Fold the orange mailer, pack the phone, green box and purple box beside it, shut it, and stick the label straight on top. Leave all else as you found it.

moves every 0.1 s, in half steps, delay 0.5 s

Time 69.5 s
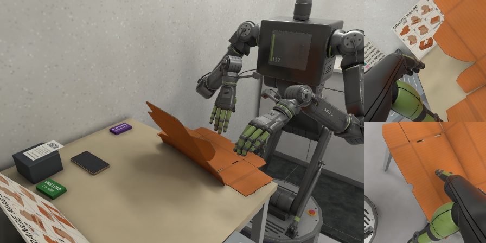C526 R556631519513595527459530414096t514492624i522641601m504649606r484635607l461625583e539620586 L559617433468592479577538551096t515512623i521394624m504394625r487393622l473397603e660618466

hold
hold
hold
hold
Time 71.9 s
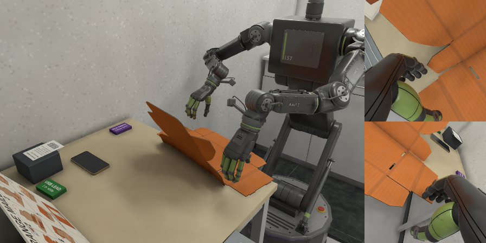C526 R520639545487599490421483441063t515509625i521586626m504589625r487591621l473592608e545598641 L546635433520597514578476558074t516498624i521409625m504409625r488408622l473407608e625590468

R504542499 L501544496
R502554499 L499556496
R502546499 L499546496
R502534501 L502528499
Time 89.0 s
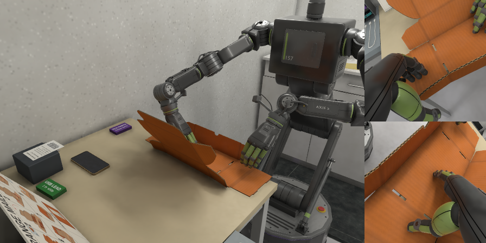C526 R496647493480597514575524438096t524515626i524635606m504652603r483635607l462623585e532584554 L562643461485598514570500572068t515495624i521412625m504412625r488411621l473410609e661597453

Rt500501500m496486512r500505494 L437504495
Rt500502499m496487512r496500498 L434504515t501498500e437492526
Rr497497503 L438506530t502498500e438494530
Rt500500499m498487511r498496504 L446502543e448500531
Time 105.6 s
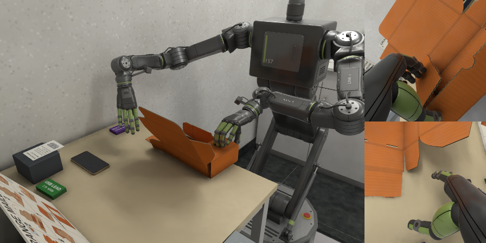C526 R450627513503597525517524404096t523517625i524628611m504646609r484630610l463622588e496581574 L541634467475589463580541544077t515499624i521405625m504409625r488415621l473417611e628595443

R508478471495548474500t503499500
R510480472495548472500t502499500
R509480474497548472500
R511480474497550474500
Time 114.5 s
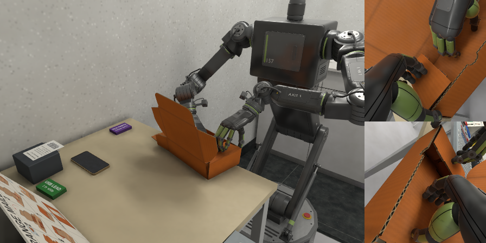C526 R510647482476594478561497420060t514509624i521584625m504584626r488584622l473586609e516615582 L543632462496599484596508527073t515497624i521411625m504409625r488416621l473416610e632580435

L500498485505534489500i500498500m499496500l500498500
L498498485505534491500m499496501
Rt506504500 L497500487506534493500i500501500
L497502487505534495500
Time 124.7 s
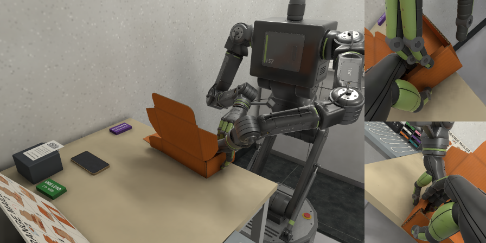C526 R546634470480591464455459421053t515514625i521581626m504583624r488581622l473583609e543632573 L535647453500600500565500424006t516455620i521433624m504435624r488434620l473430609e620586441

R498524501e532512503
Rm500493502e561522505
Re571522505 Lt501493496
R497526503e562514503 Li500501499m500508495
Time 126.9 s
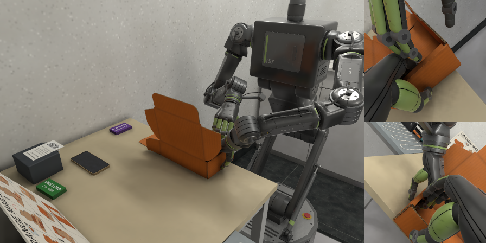C526 R536632475485596476475473407066t515505625i521587626m505585626r488588622l473590608e530625576 L535647452501600500565500424005t517455620i521434624m504437623r488434620l473430609e620585441

R425500537530452504500t499500500
R427498538528452504500 Lt498494496m500505497
R427498538528452504500 Lt497494496i500504498
R433498539528460504500 Li500505499m500504498
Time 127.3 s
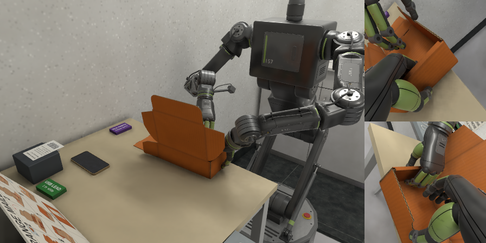C526 R516632485487599497516499401068t516505625i521587626m504589625r488588622l473590608e512611580 L537647455500600500565500424005t518454620i521432624m504438623r488434620l473430609e622586440

R443490548522476502500 Lt497494497i500505499m500503498
R454482562516496502500 Lt497494497i500505499
R464470575510522501500 L503496503t496494497m501502499
R474462584504542499500
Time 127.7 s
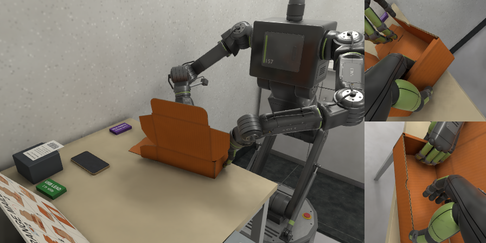C526 R501632493484598512546518413068t515505625i521587626m504588625r488588622l473590608e504599578 L537647455500600500565500424005t518454620i521432624m504438622r488434620l473430609e623586440

R480460588500552500500 Lm501501500
R487462577496556499500 Li501505499
R503476542491552495500
R518490511487548494500e516514540 Li501506499m500501500
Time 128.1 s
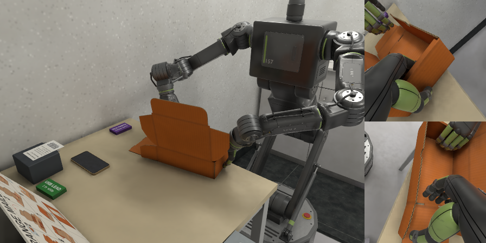C526 R488629508483595526553531421068t515505625i521587626m504588625r488588622l473590608e500594583 L537647455500600500565500424005t517455619i520433624m504438622r488434620l473430609e623586440

R523496500485548494500e518520532 Lt496494498
R525496499485548494500 Lm499500500
R525494501485548494500
R524494503485546494500 Li500506498
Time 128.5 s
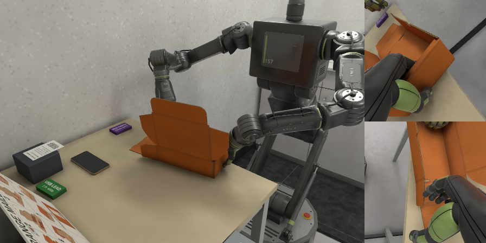C526 R486622524495596527518527405068t515505625i521587626m504588625r488588622l473590608e501590602 L537647456500600500565500424005t517455619i521433624m504438622r488434620l473430609e623586440

R524496503483546493500
R525496501483548495500 Lt497494497
R525496501485548496500
R527496501485548494500
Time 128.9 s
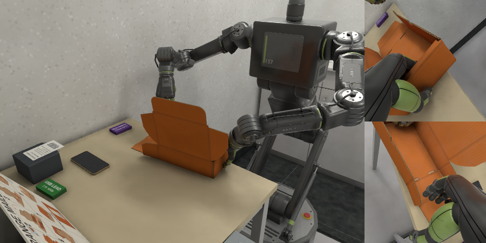C526 R490621523506598517487517402068t515505625i521587626m504588625r488588622l473590608e505592610 L537647455500600500565500424005t516455620i521433624m504437623r488434620l473430609e623586440

R527496501485548494500 Lm501501500
R522494502485540494500
R514496502493522496500 Lt499494497
R506498500498506499500
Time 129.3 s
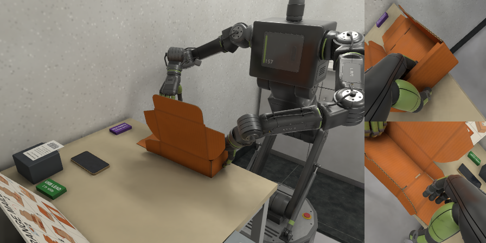C526 R496621523513599500453506412068t515505625i521587626m504588625r488588622l473590608e509593618 L537647456500600500565500424005t515455620i521434623m503436623r488434620l473430609e623586440

R502498499 Lm500502499
R502498501500500500500 Lt499494497
Lt500494497
R504498501
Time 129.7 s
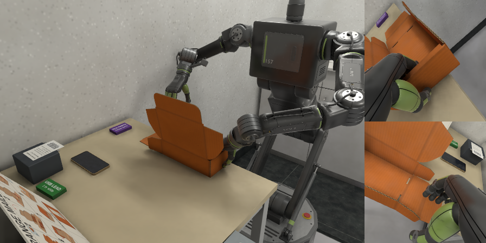C526 R500620522515598485428500431068t515505625i521587626m504588625r488588622l473590608e512595621 L537647456500600500565500424006t515455620i521434623m504435623r488434620l473430609e623586440

R506498500
R506498500 L504496499
Li499505499
R504498501 Lt500494497
hold
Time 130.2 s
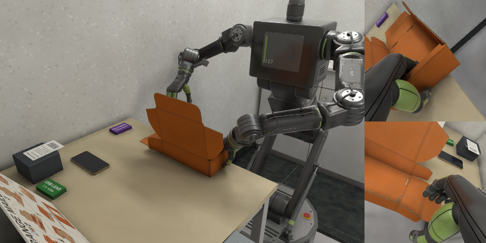C526 R500620522514598484427500432068t515505625i521587626m504588625r488588622l473590608e512595621 L537647456500600500565500424006t516455619i521434623m504436623r488434620l473430609e623586440

Lt500498500i500501501m500498502r500498501l499501500
Li501503500m500500501r500501501l499503500
Lt502486494i500510497m500504499
Lt504477487i500516495m500508497
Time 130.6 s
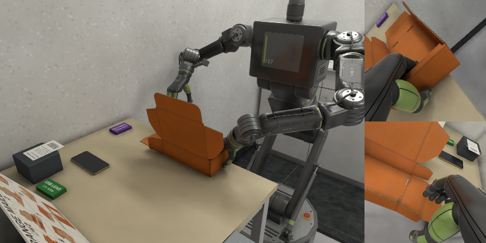C526 R501620522514598484427500432068t515505625i521587626m504588625r488588622l473590608e512596621 L537647455500600500565500424006t516455619i520434624m504436623r488434620l473430609e623586440

hold
Lt503477488i500516495m501507498r500502500l500501500
Lt503478488i500517495m501508498
Lr500502500l500502500
Lt503477487i499519494m500509497r500502500l500502500
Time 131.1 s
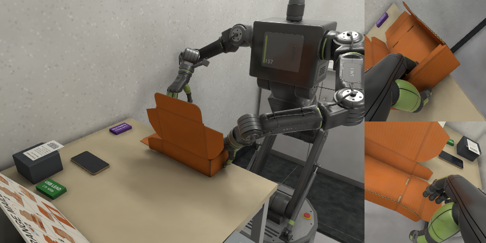C526 R501620522514598484427500432068t515505625i521587626m504588625r488588622l473590608e512596621 L537647455500600500565500424005t516454620i520434624m504436624r488434621l472433609e623586440

L504498499500502500500
L504498499500504500500
L504498501500506500500
L504498501500508500500
L504498501498508499500
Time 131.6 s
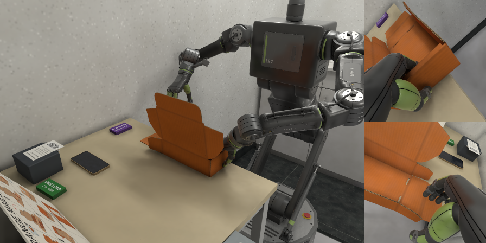C526 R501620522514598484427500432068t515505625i521587626m504588625r488588622l473590608e512596621 L537647455500600500565500424003t517453620i521434625m504436624r488437621l472435609e623586440

L504498501498506499500
L504498499500506500500
L504498499500506500500t502476486i500520493r500501500l500501500
L504498501500506500500
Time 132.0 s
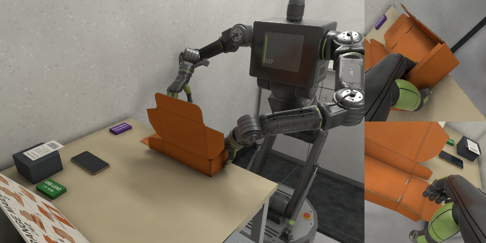C526 R501620522514598484427500432068t515505625i521587626m504588625r488588622l473590608e512596621 L538647455500600500561501420003t517453620i520434625m504436624r488438621l472436609e623586440

hold
hold
hold
L502498499498502499500
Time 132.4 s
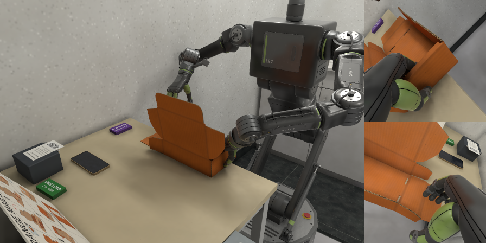C526 R501620522514598484427500432068t515505625i521587626m504588625r488588622l473590608e512596621 L538647455500600500557500418003t517453620i519434625m504437624r488438621l472436609e622586440

L502498499498506499500
L502498499500508500500
L502498499500508500500
L504498499500508500500t500476486m500507498
L504498499500508500500
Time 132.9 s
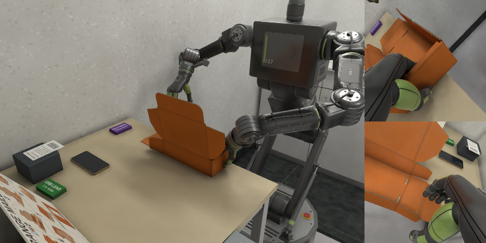C526 R501620522514598484427500432068t515505625i521587626m504588625r488588622l473590608e512596621 L538647455500600500555500417003t517453620i519434625m504437624r488439621l472437609e621586440

L502498501500508500500
L502498501498508499500
L502498499
hold
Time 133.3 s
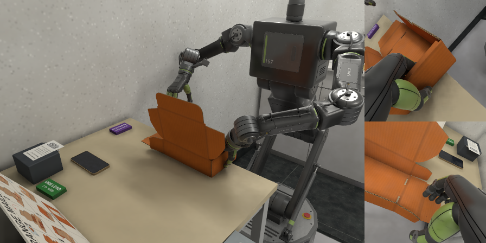C526 R501620522514598484427500432068t515505625i521587626m504588625r488588622l473590608e512596621 L538647455500600500551500414003t517453620i519434625m504437624r488439621l472437609e620586441

L504498501500502500500
hold
hold
Lt499481490i501516495m501505498
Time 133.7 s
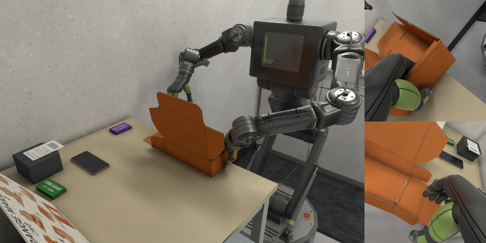C526 R501620522514598484427500432068t515505625i521587626m504588625r488588622l473590608e512596621 L538647455500600500547500412003t517453620i519434625m503438624r488439621l472437609e619586442

Lt499493497i501506498m500502499
Lt500501500i500499500m500499500r500499500l500499500
Lt500503500i499497500m500497500r500496500l500496500
Lt500505500i499495500m500495500r500494500l500494500
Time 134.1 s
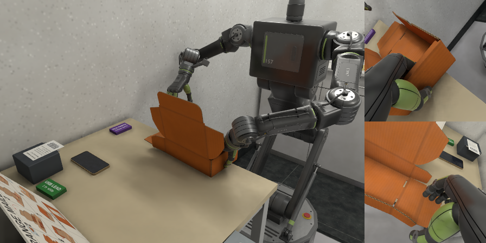C526 R501620522514598484427500432068t515505625i521587626m504588625r488588622l473590608e512596621 L538647455500600500546500411003t517453620i519434625m503438624r488439621l472437609e618586442

Lt498527502i500482500m500485500r500484500l499484500
Lt498534503i502475500m500483501r500485501l499481500
Lt499527502i502484500m500485500r500487500l500485500
Lt499513501i502494500r500491500l501493499
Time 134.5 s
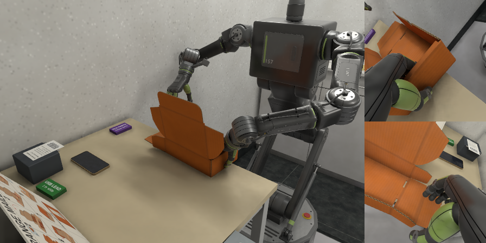C526 R501620522514598484427500432068t515505625i521587626m504588625r488588622l473590608e512596621 L538647455500600500546500411008t517456621i519431625m504435625r488436621l473434609e618586442

Li501505500
Li501507500
hold
hold
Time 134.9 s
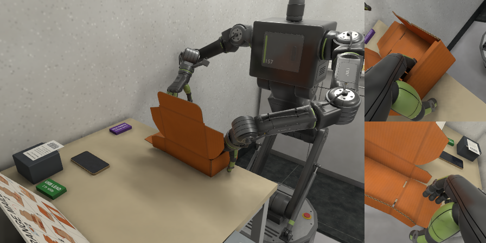C526 R501620522514598484427500432068t515505625i521587626m504588625r488588622l473590608e512596621 L538647455500600500546500411060t515488624i520409625m503418625r488420622l472414610e618586442

hold
hold
hold
L502496499
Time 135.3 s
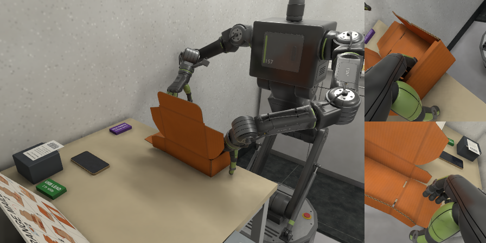C526 R501620522514598484427500432068t515505625i521587626m504588625r488588622l473590608e512596621 L538647455500600500546500411059t515490624i521416625m503416625r488415622l473414609e618586442

L502488499t500501500
R502504499 L502480501
R499540496500498500500 L502476501
R496580493500494500500 L502472501500496500500
R496598493 L503452503500478500500e524472480
R499592496500498500500 L502432509499460502500
R502554501 L493434519496458507500
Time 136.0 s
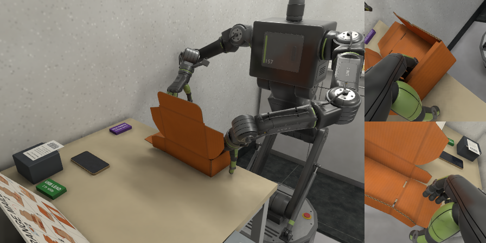C526 R501621522514598484427500432068t515505625i521587626m504588625r488588622l473590608e512596621 L538645455500600500546500411060t515490624i521416625m503416625r488415622l473414609e619585441

R502516501499500502500 L478448527490466514500
L461468537484478519500
R502498501 L451488542481486524500
L453516541481494524500
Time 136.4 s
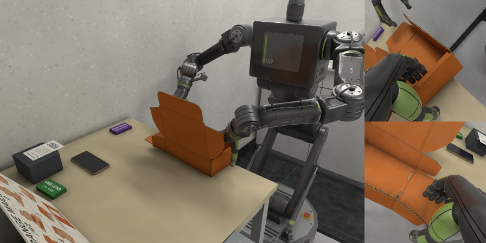C526 R500640521516598485429501429068t515505625i521587626m504588625r488588622l473590608e518603621 L538635455500600499560499420060t515491624i521416625m503416625r488415622l473414609e624580437

L462544533484500520500
L478574521490500514500e481534517
L493586509
L501566502
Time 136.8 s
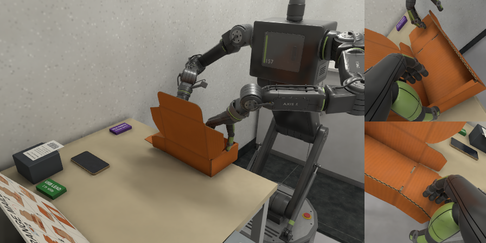C526 R499643521515598485429500429068t515505625i521587626m504588625r488588622l473590608e519604622 L528628464485598485574501433060t515491624i521416625m503416625r488415622l473414609e624576436

L504538501
L504522501498502501500
L506520502
L506522500t500499500
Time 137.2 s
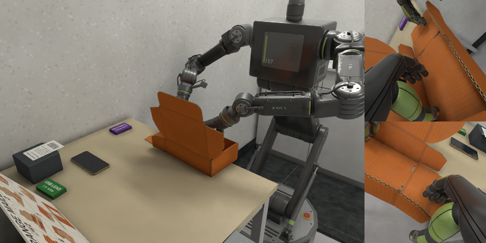C526 R499643521515598485429500429068t515505625i521587626m504588625r488588622l473590608e519604622 L523642467478595479574503433060t515491624i521416625m503416625r488415622l473414609e621582440

Lt501498501m501500501
hold
Lt502497501i501498501
hold
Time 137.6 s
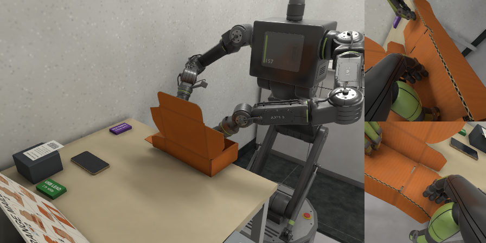C526 R500643521515598485429500429068t515505625i521587626m504588625r488588622l473590608e519604622 L523647468476595478574503433061t514492624i520417625m503416625r488415622l473414609e620586441

Lt503496500
R499498496 Li502497501
R497498495 Lt503496500
Lt503496500i502497500
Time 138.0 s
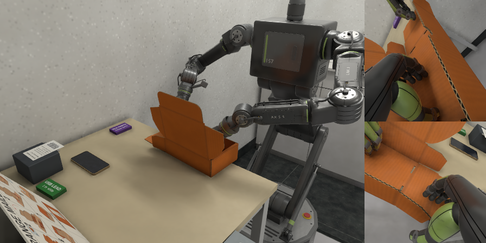C526 R500643521515598485429500429068t515505625i521587626m504588625r488588622l473590608e519604622 L523647468477595478574503433061t514492625i520418625m504416626r488415622l473414609e620585441

Lt503495500
Li502496500
R501500498
Re509514496
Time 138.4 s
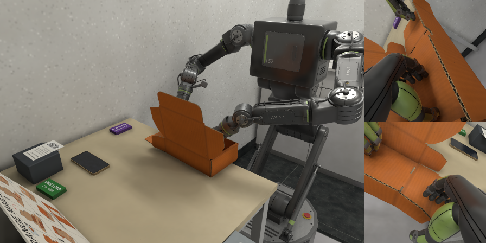C526 R500642521515598485429500429068t515505625i521587626m504588625r488588622l473590608e519604621 L523647468476595478574503433060t514492624i521417626m504416626r488415622l473414609e621586441

Re528538489
Re542554483
R498500499e548560476 Lt503495501
Re552558469
Re554556463
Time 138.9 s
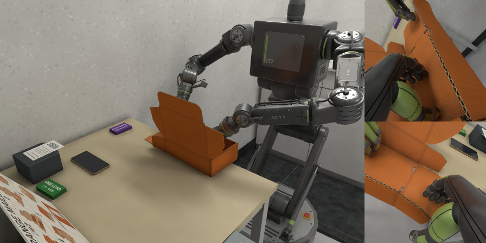C526 R500643520515598485429500429068t515505625i521587626m504588625r488588622l473590608e520605621 L523647468476595478574503433060t514491624i521416625m504416626r488415622l473414609e621586441

Re553552459 Lt504495500
Re554548455
R498498499e554544449
Re553540444
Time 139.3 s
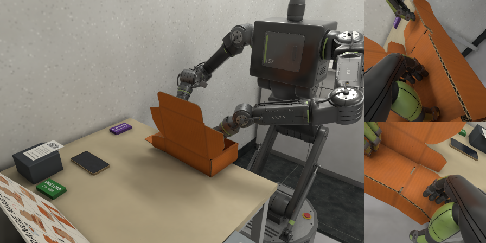C526 R499643521515598485429500429068t515505625i521587626m504588625r488588622l473590608e530618616 L523647467476595478574503433060t515491625i521416625m504416626r488415622l473414609e620586441

R500500500e549534445
Re531518463
hold
Lt504495500
